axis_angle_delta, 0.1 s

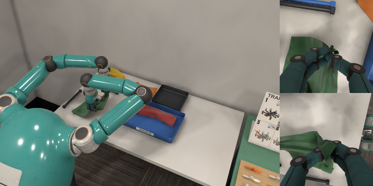R 388 -90 115, 20 0 -98, -98 -5 -20, 0, tips 0 -2 146, 12 1 146, -12 4 148. L 556 -69 113, 18 -1 -98, 9 -100 2, 0, tips 0 6 145, 12 -4 147, -12 -3 146. Base. Camera -546 -745 1163, 71 29 -64, 42 -91 5

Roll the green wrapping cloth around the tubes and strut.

right position: 0.5 0.4 2.2; rotation: -0.16 -0.79 0.59 3.6; gripper: 0.0; thumb: 0.0 2.6 -1.7; index: 0.0 -2.0 -1.1; middle: 0.0 -2.2 -1.3
left position: 0.4 1.4 2.2; rotation: -0.12 -0.67 0.73 3.7; gripper: 0.1; thumb: 0.0 -2.6 -1.6; index: 0.0 2.0 -1.1; middle: 0.0 1.9 -1.1
base: 0.0 0.0 0.0
